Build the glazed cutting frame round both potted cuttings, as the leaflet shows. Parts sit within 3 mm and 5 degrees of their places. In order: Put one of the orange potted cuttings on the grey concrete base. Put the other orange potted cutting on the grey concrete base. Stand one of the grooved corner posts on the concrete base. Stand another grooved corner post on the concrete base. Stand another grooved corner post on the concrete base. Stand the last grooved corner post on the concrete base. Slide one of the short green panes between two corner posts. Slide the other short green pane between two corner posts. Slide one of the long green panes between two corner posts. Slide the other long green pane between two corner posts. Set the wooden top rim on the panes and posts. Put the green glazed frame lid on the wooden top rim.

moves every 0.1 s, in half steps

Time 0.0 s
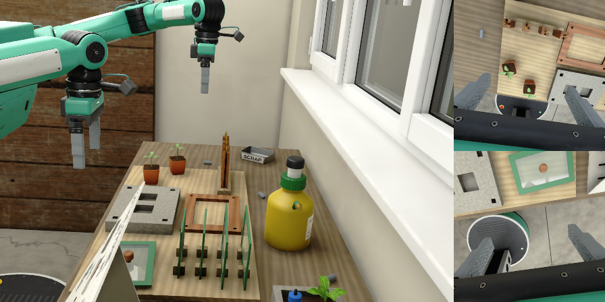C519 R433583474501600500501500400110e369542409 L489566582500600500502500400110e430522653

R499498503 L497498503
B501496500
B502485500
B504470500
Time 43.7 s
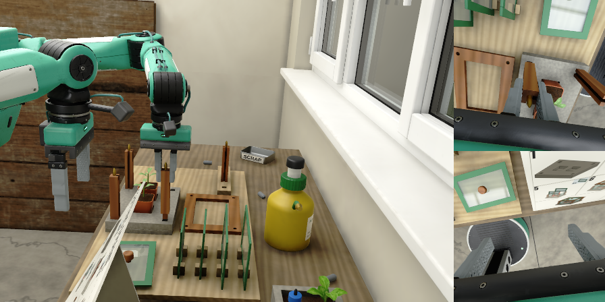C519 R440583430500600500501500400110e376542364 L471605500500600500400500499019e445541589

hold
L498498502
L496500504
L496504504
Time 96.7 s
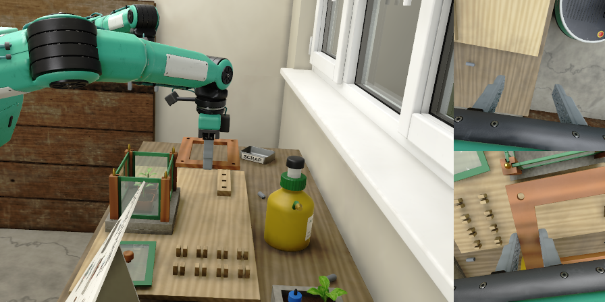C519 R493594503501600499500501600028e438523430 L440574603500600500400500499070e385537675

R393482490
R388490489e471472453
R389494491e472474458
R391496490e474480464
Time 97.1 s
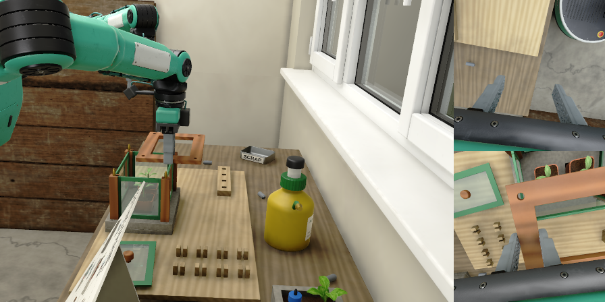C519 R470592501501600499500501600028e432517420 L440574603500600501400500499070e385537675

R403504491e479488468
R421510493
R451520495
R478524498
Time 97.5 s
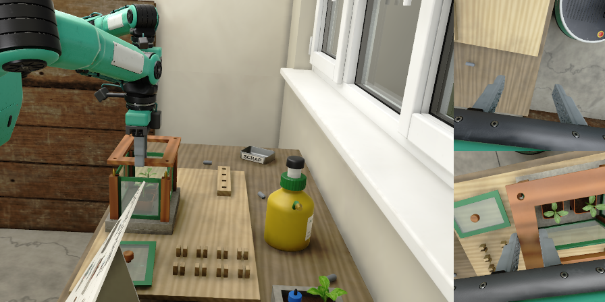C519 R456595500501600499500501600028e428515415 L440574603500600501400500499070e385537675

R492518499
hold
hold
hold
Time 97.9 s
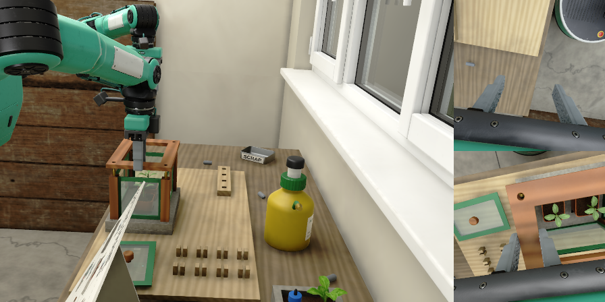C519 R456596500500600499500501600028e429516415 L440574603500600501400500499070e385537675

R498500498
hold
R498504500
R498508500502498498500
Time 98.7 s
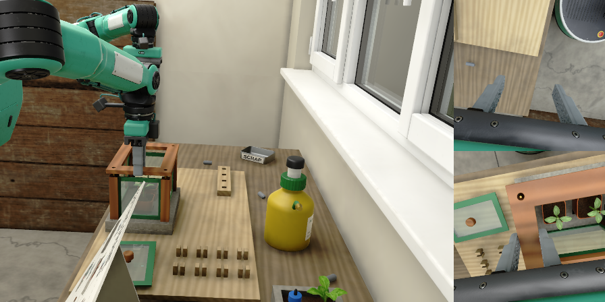C519 R456600500501600500499500600028e429518415 L440574603500600501400500499070e385537675

R498508498
R498508498
R498510498
hold
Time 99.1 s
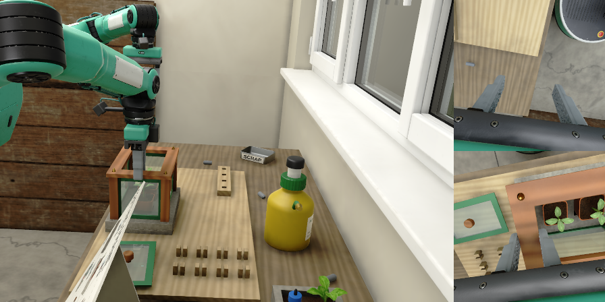C519 R456602500501600500499500600028e430519415 L440574603500600501400500499070e385537675

hold
hold
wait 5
R498498498500500500517
hold
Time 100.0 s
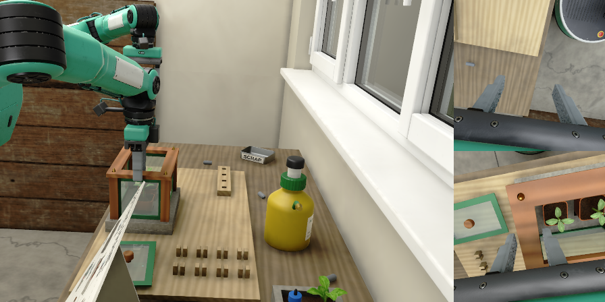C519 R456602500501600500499500600045e430519415 L440574603500600501400500499070e385537675

hold
hold
R500492496
R499474488
R499462470500500500515
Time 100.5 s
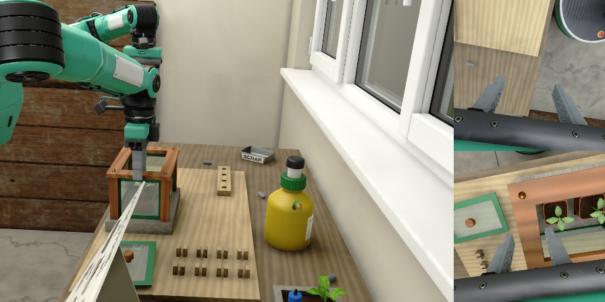C519 R456600499501600500499500600045e429518414 L440574603500600501400500499070e385537675

R498472438500498500500
R500496412500496500500
R499524404500494500500
R499542410500494500500e462530437
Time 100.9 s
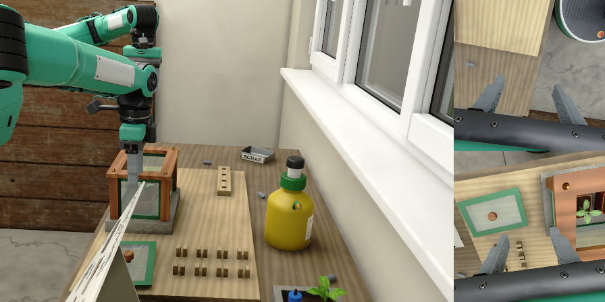C519 R456599483501600500497500600060e421520400 L440574603500600501400500499070e385537675

R500552418500494500500
R499554426
R498550434500496500500
R499542446
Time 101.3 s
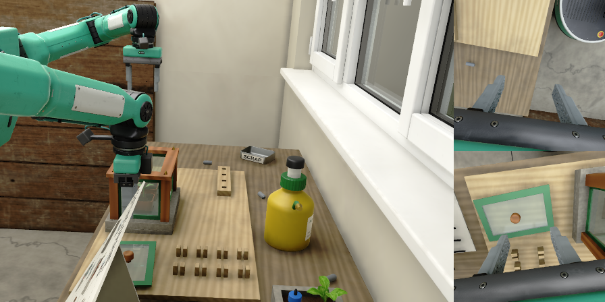C519 R456610467501600500493500600060e414528389 L440574603500600501400500499070e385537675

R500532460498498500500
R500520474498498500500
R499508486
hold
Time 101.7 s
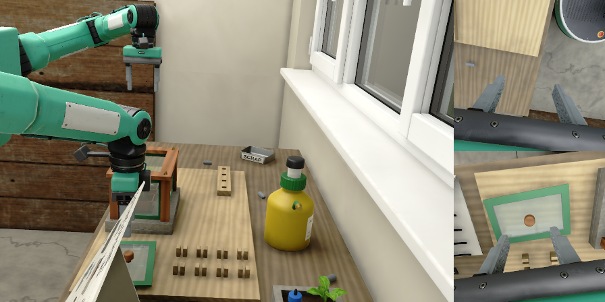C519 R457615461500600500492500600060e411531386 L440574603500600501400500499070e385537675

hold
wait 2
R498500500
R498500502
hold
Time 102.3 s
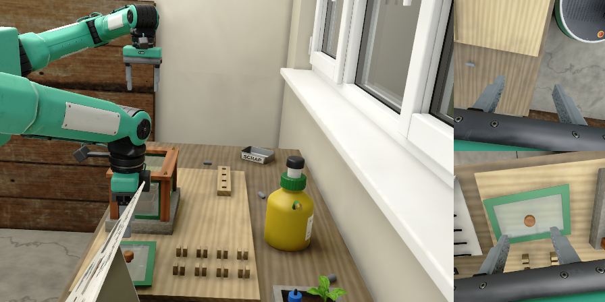C519 R457615461501600500492501600060e411531386 L440574603500600501400500499070e385537675

hold
hold
R498522500500500500478e509504505
R498546500e515514509
R498562500e519524510
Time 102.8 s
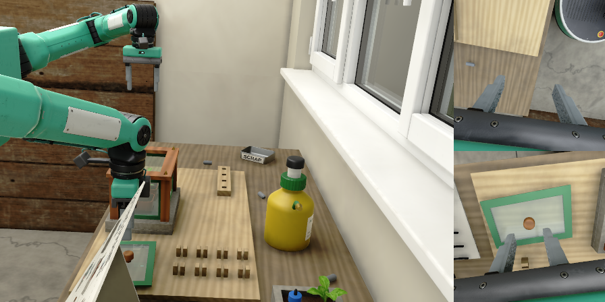C519 R457620462500600500492501600038e413532387 L440574603500600501400500499070e385537675

R498566498e519528510
R500558498
R498544498
R498526500
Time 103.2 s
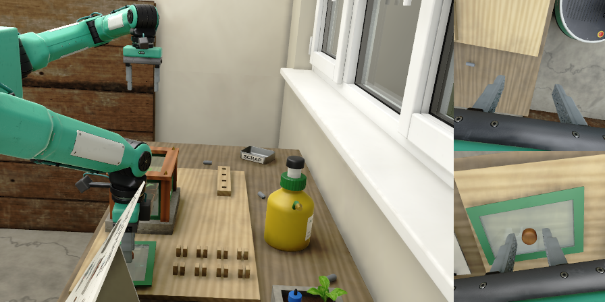C519 R457632461500600499492501600038e416537388 L440574603500600501400500499070e385537675

R498510500
R498502500
hold
R498498500500500498462
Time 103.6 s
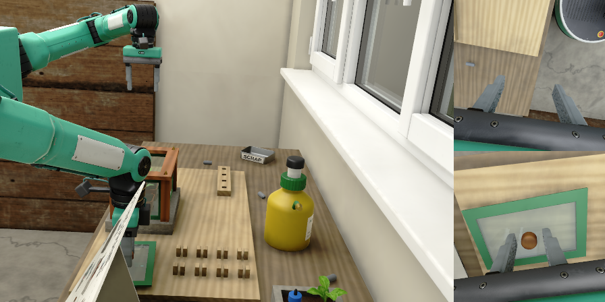C519 R457634461500600499492501600038e416538389 L440574603500600501400500499070e385537675

hold
hold
hold
R498494500
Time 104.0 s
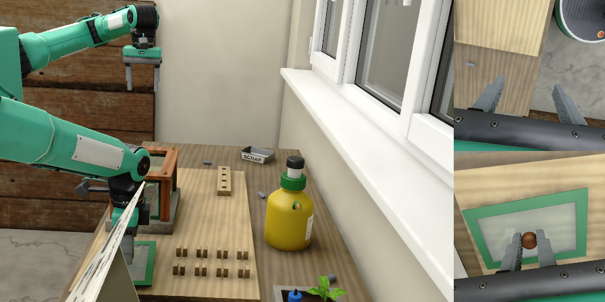C519 R457634461501600499492501600020e416538389 L440574603500600501400500499070e385537675

R498472500
R498444502
R499416510
R500400520500502500500e492454505
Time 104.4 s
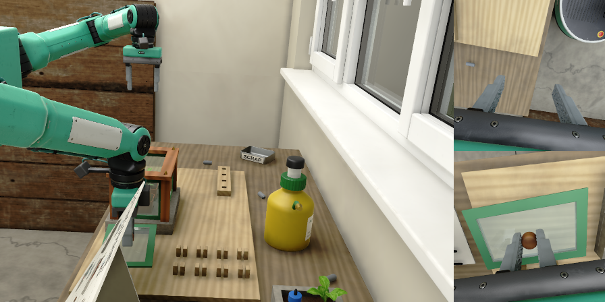C519 R457621463502600500492501600020e414534387 L440574603500600501400500499070e385537675

R498394526e495448511
R499396528500504502500e497452512
R499398532e500452516
R498402538500504500500
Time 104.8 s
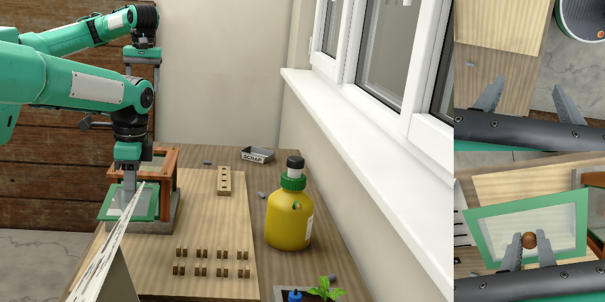C519 R457599469501600500494500600020e413524390 L440574603500600501400500499070e385537675

R496422559
R498446583500502500500
R499470599500502500500
R498488605500504500500e554476585
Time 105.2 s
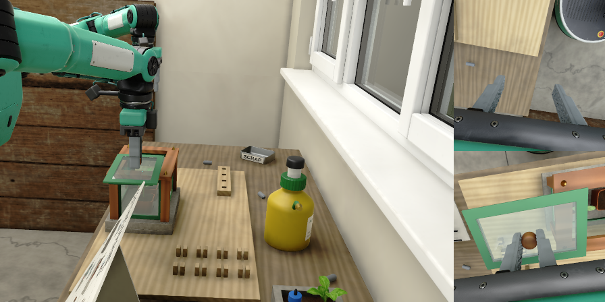C519 R456589487501600499496501600020e420516401 L440574603500600501400500499070e385537675

R496498607e553480591
R496496607502502500500e549484592
R496496605502502500500
R495498599502504500500
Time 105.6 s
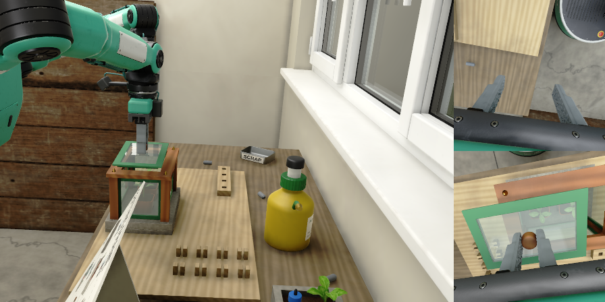C519 R456589510500600499498501600020e430512421 L440574603500600501400500499070e385537675

R496504587
R497510569
R496520539
R497524514
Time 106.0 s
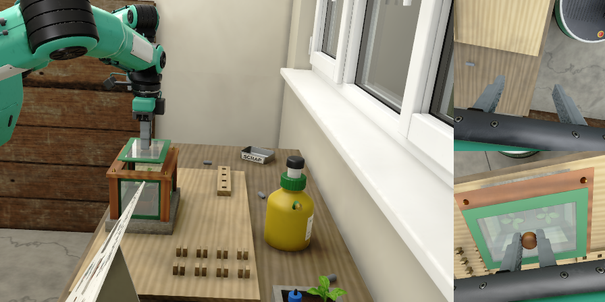C519 R456592523500600500499500600020e436513435 L440574603500600501400500499070e385537675

R498516500
hold
hold
hold
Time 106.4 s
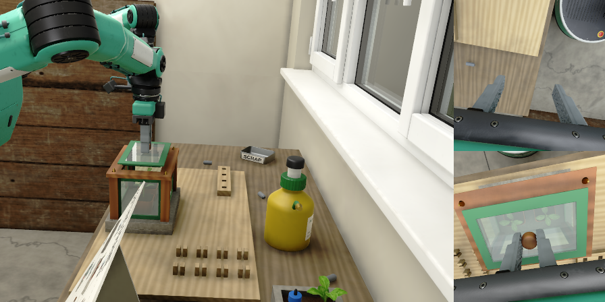C519 R456594523501600500499500600020e436514435 L440574603500600501400500499070e385537675

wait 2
R498498496
hold
R498498496
hold
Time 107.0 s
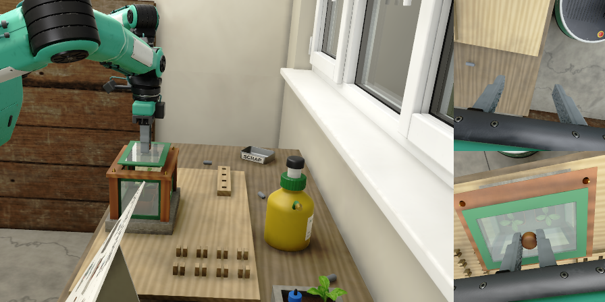C519 R456594522501600500499500600020e436514435 L440574603500600501400500499070e385537675

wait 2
R498500498500502500500
R498502496
R496506496
R496508498
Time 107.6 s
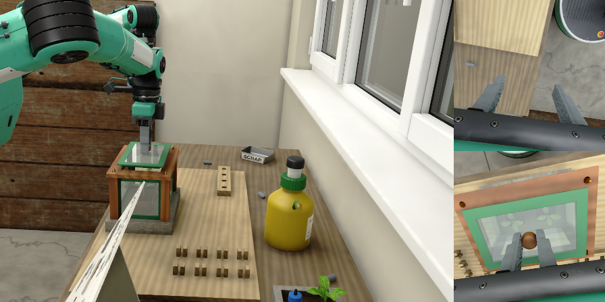C519 R456595522501600500500500600020e436514435 L440574603500600501400500499070e385537675

R498510498
R500510498
R498510498
R498508498
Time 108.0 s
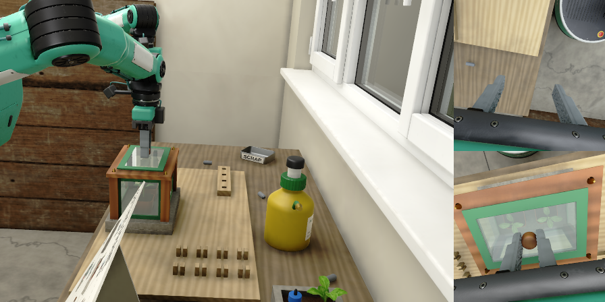C519 R456597522500600500500500600020e437516435 L440574603500600501400500499070e385537675

hold
R498500498
hold
hold
R498500498500500500520
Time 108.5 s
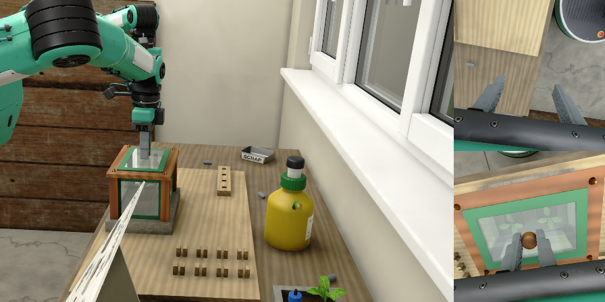C519 R456598522501600500500500600020e437516436 L440574603500600501400500499070e385537675

hold
hold
hold
R498490498
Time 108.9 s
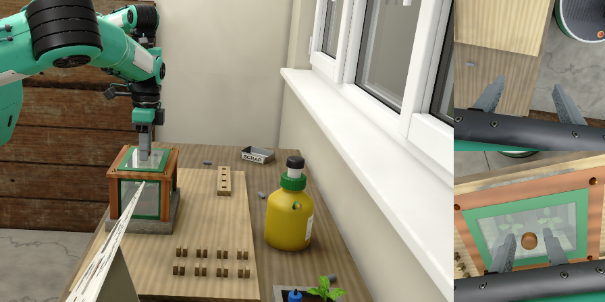C519 R456598522500600499500501600040e437516436 L440574603500600501400500499070e385537675

R500468496
R503444492e485472491
R508426477
R515416464500500498540
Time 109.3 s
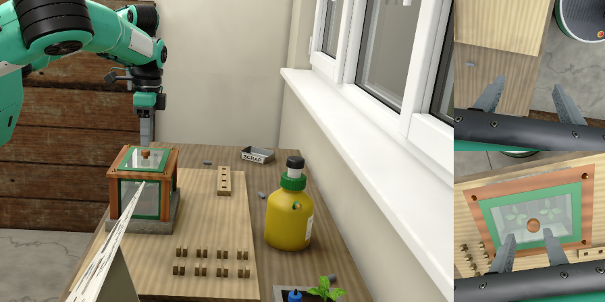C519 R457586519501600499500501600040e434511433 L440574603500600500400500499070e385537675

R520414454
R522420452
R520430456
R517442464
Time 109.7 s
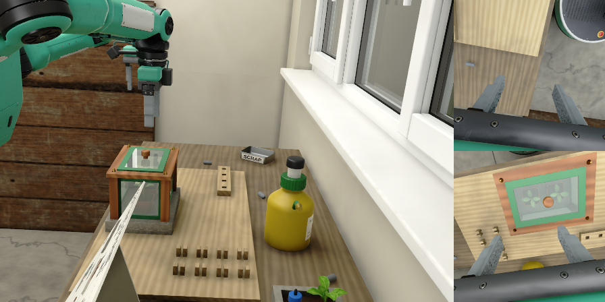C519 R462570510501600500500500600080e428506425 L440574603500600501400500499070e385537675

R512458475
R506470481
R501484490
hold
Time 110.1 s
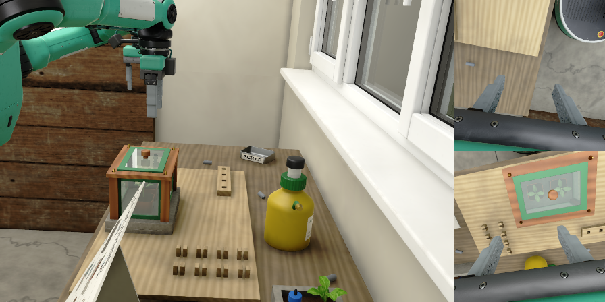C519 R463565507501600499500501600080e426504422 L440574603500600501400500499070e385537675

hold
hold
hold
hold
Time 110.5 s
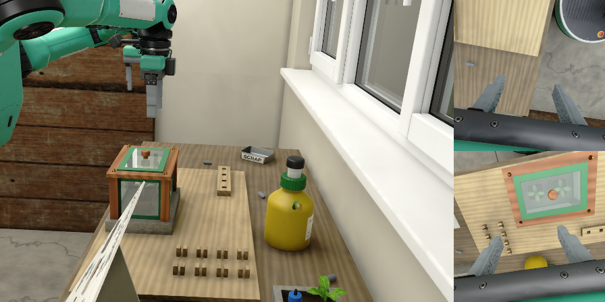C519 R463565507501600499500501600080e426504422 L440574603500600501400500499070e385537675

hold
hold
